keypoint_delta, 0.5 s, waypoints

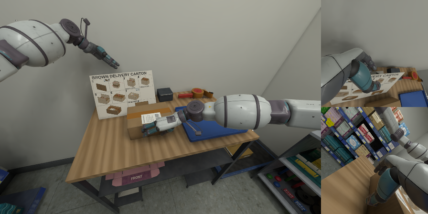R -34 476 373, -52 84 16, -82 -45 -35, 92, tips 21 2 153, 30 114 155, 6 114 154. L -297 207 727, 80 59 -13, 22 -49 -84, 44, tips 21 -25 153, 30 -90 155, 6 -90 154. Base. Camera 537, 0 61 79, 100 0 0

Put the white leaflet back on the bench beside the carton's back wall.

R499499499497498498503503502i500500500m500500500 L510531515499500504501496496t500496500i500503500m500501500 B500500500
